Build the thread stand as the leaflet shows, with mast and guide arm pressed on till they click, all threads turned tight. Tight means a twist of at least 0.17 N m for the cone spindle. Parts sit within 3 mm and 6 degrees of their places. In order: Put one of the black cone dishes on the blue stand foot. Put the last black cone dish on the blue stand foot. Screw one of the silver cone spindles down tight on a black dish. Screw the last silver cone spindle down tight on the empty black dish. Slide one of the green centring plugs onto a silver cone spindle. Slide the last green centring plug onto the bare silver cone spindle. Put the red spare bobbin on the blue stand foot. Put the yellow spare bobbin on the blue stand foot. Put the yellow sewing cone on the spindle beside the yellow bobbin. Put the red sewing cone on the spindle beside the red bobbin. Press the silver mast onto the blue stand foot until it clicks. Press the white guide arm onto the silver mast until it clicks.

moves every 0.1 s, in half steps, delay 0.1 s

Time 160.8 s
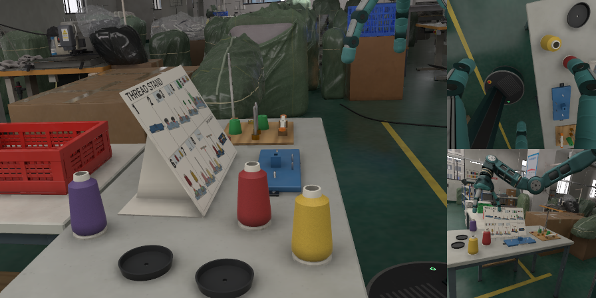C517 R565517414500600500434500575148t500416653i573542653m427542653e596481473

hold
B500500495
B500500481
R499500502 B500500463
B500500448
R496500504 B500500439
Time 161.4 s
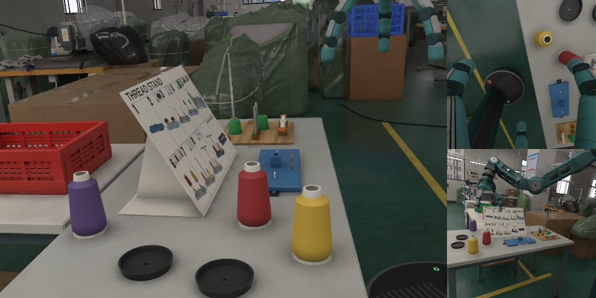C517 R557517421500600500440500580148t500416653i573542653m427542653e593481476

B500500436
B500500440
B500500449
B500500463
B500500481
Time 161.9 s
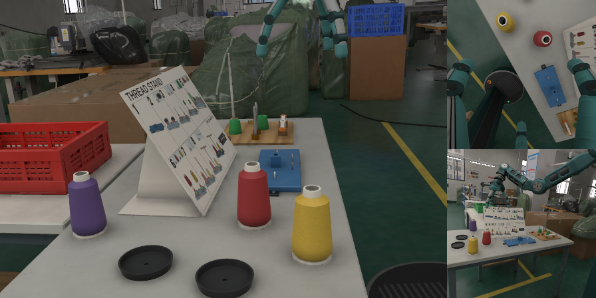C517 R535517448500600500459500591148t500416653i573542653m427542653e583480493

R502500496 B505500498
B516500509
R499502497 B531501517
B544501523
R487506498 B553501526
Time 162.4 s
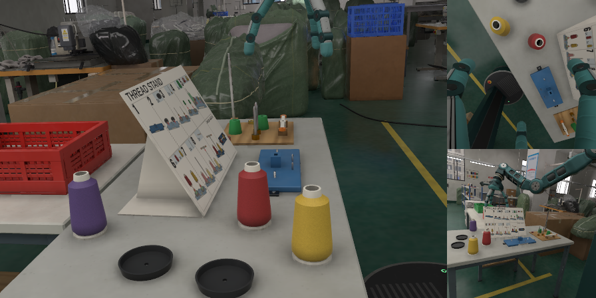C517 R530516446499600500457500590148t500416653i573542653m427542653e576481494

B555501526
B552501526
B544501522
B532501516
R508496502 B516500508
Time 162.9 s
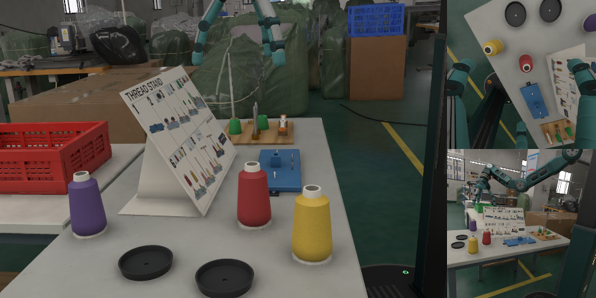C517 R508517433500600500449500586148t500416653i573542653m427542653e552480485

R507496504
hold
hold
hold
hold
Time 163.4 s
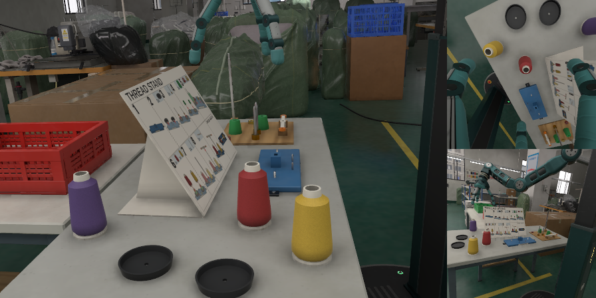C517 R508516432500600500449500586148t500416653i573542653m427542653e549481484

hold
hold
hold
R504498502499498502500
R497504501494488508500t500506500i495497500m505497500
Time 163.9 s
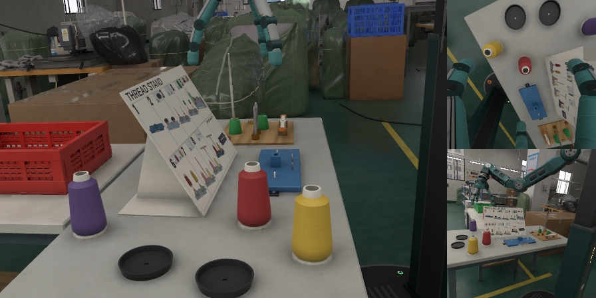C517 R507517432500600500449500586148t500416653i573542653m427542653e549481484

R492514503488476516500t500512500i490494500m510494500
R488532507481460529500t500511500i490494500m510494500
R483548512478444540500t500509500i491495500m509495500
R484554514481434547500t500506500i491495500m509495500
R486554515489432550500t500505500i491495500m509495500
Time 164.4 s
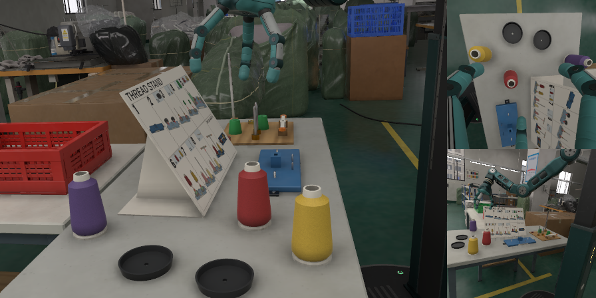C517 R504525433478596481422494562122t500430653i560535653m440535653e553489490

R486554515499430551500t500505500i497498500m503498500
R483554516510430552500t500507500i497498500m503498500
R483552516519430552500t500501500i493496500m507496500
R485548517527430549500t500516500i473484497m527484497
R484544519534428548500t500501500i500500499m500500499
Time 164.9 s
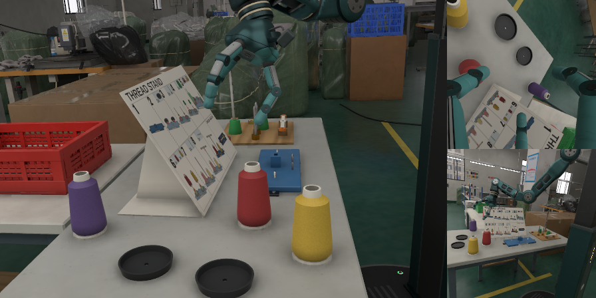C517 R499539438454581463413451501102t500437653i550529653m450529653e562498496

R484540519540430546500t500500499i507504500m493504500
R486536520544432542500
R486532520548432539500
R485526517548434537500
R488522516547438532500
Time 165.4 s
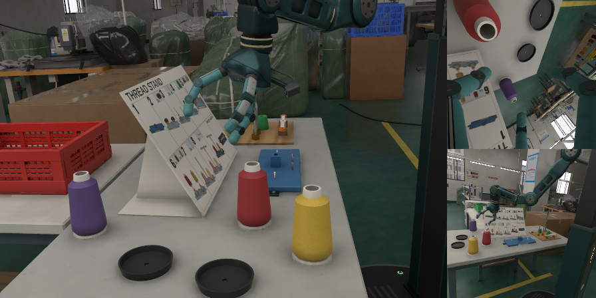C517 R494549443448576461460438432102t500440652i551530653m449530653e567501495

R489516513537452525500
R493510510525468517500
R497504505513484509500
hold
hold
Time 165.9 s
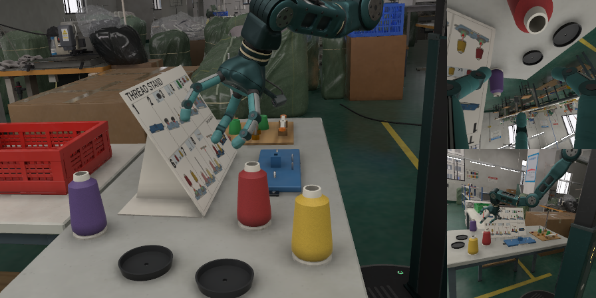C517 R492552446448577463496455411103t500440652i552530653m448530653e571502495

hold
B502500504
B507500515
B514500532
R496502498 B521501549
R496504496 B526501561
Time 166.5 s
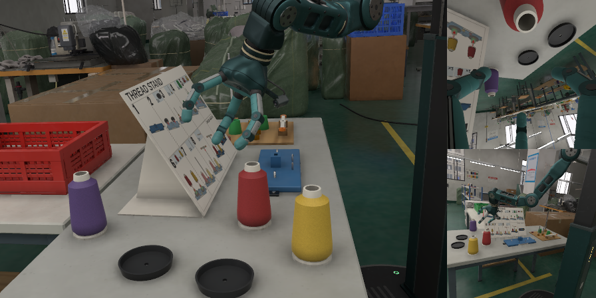C517 R493552440449577461500454411103t500440652i552530653m448530653e569502492

B529502566
B530502568
B529502566
B525502558
B520501547
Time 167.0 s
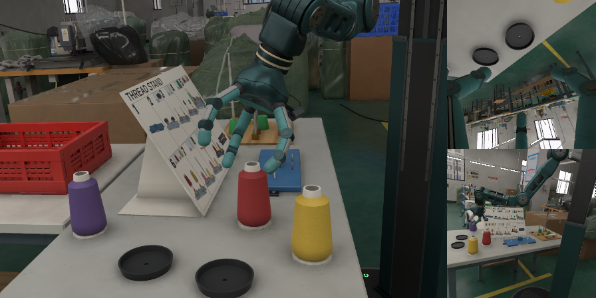C517 R503552407461577450521454414103t500440652i552530653m448530653e564502477

B514501531
B508501515
R500498504
hold
R501498503500500500500
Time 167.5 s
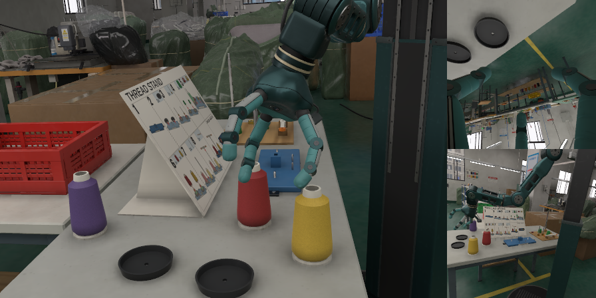C517 R509552394466577446530455416103t500440652i552530653m448530653e563502470

hold
hold
R497504501507488508500 B500500500
R495506506514476516500
R491508509523460525500
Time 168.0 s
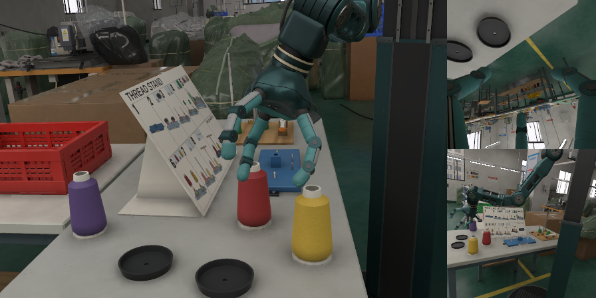C517 R509552394466577447534457416103t500440652i552530653m448530653e563502470

R485506508533444532500
R480506508539436533500
R479506507542432532500
R478504505545430527500
R480498504546428520500
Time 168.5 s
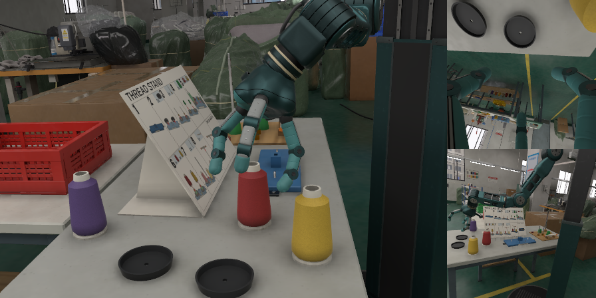C517 R505555397470584455580497440103t500440652i552530653m448530653e564503472

R480494504545428513500
R481494502544432506500
R480492499540436500500
R481490497538438496500
R482488496534440490500
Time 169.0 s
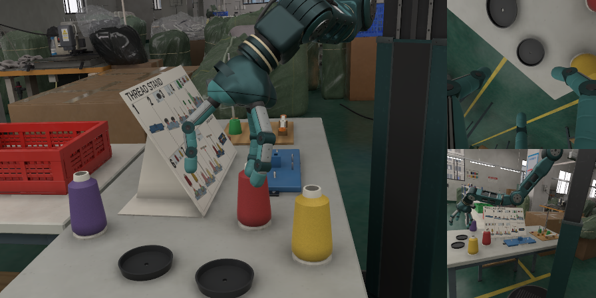C517 R500554398484596477598518506103t500440652i552530653m448530653e559500469

R484486496531444486500
R486488497524456487500
R490492497516470490500
R496494498507486495500
R500496500503496499500
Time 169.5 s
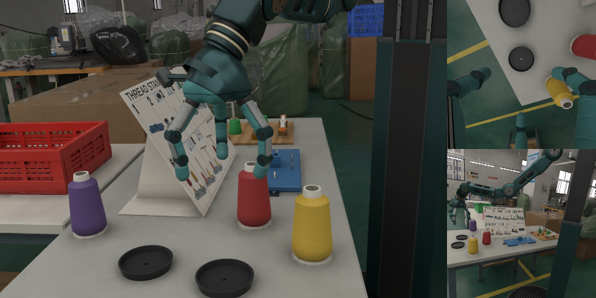C517 R496551397500600499586501551103t500440652i552530653m448530653e549491461

hold
hold
R500502500
R499508502e499508502
R499520502e499520502
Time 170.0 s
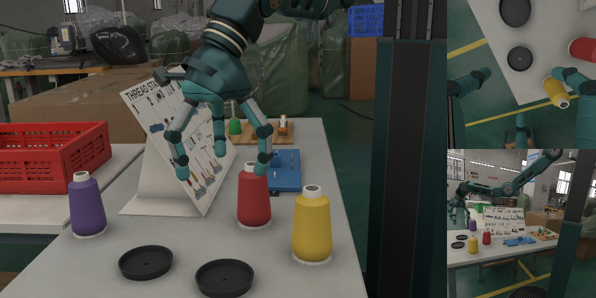C517 R496551397500600500585500553103t500440652i552530653m448530653e548490460

R500532500e500534500
R500542500e500542500
R500552500e500542500
R500550500e500540500
R500542500e500540500
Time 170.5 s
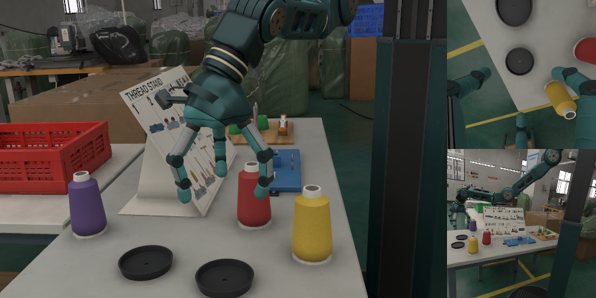C517 R496561397500600500585500553103t500440652i552530653m448530653e548499461

R500538500e500540500
R500540500e500540500
R500540500e500540500
R500538500e500540500
R500538500e500540500
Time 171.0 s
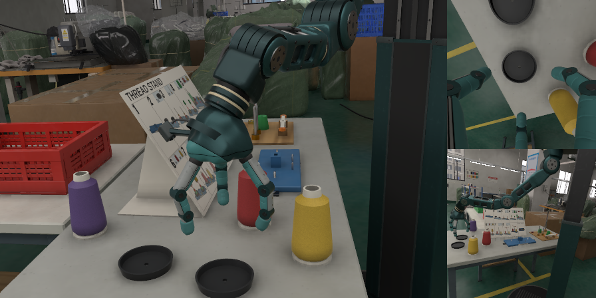C517 R496572397500600500585500553103t500440652i552530653m448530653e548510461

R500538500e500540500
R500538500e500540500
R500538500e500540500
R500534500e500540500
R500524500e500540500
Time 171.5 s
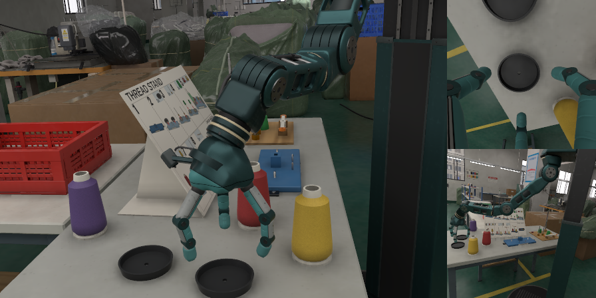C517 R496583397500600500585500553103t500440652i552530653m448530653e548521461

R500512500
hold
hold
hold
hold
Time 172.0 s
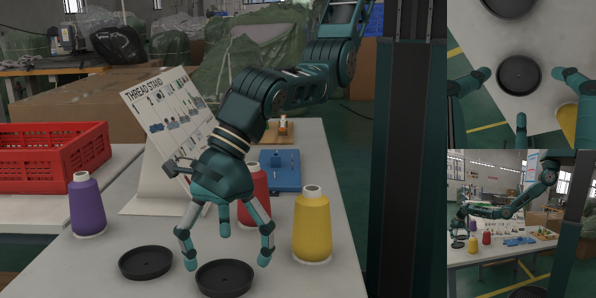C517 R496586397500600500585500553103t500440652i552530653m448530653e548526461

R496512496
R490524493
R493536496
R498544499
R500536500
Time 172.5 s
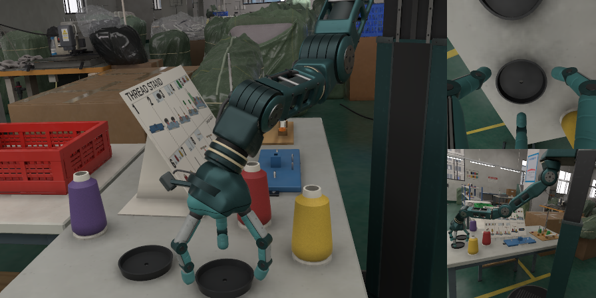C517 R495592396500600500585500553103t500440652i552530653m448530653e547524459

R500524500
R502514501
hold
Rt500505500i498499500m502499500
Rt500510500i493496500m507496500
Rt500513500i490494500m510494500
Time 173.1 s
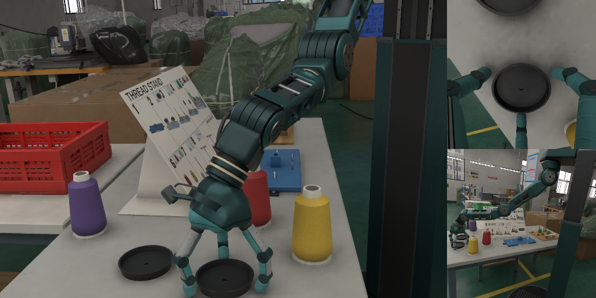C517 R495597396500600500585500553102t500441652i552530653m448530653e546522458

Rt500508500i490494500m510494500
Rt500501500i497498500m503498500
Rt500504499i493496499m507496499
Rt500508499i489493499m511494499
hold
Rm511494499
hold
R498500499t500507499
R498488499
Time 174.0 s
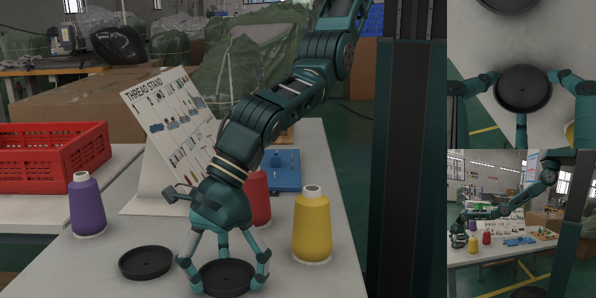C517 R495597396500600500585500553083t500452652i544525652m456525652e546522458

R498472499
R500464500
R502464501
R500478500
R500492500
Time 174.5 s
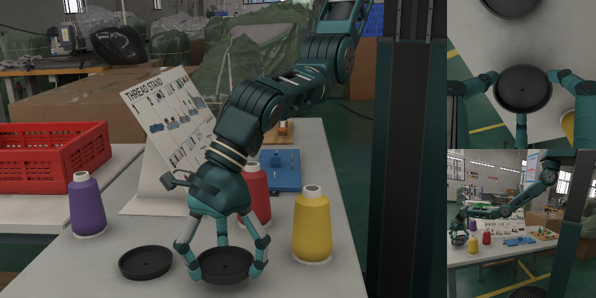C517 R495590396500600500585500553082t500452652i544525653m456525652e547524459

hold
hold
R497484505500502500500
R495466515500506500500
R488452537500514500500
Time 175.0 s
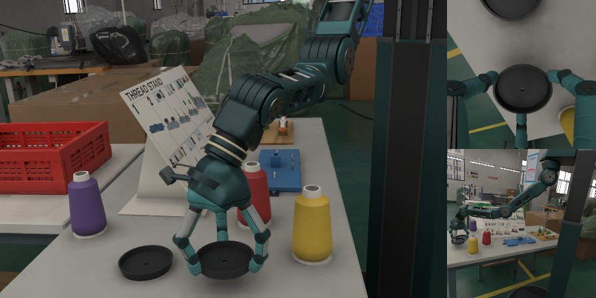C517 R494588397500600500585500552082t500452652i544525653m456525652e547525460

R484444559500520500500
R484444577500526500500
R485448589501530498500
R486456596501534498500
R490462598503536499500i490493499
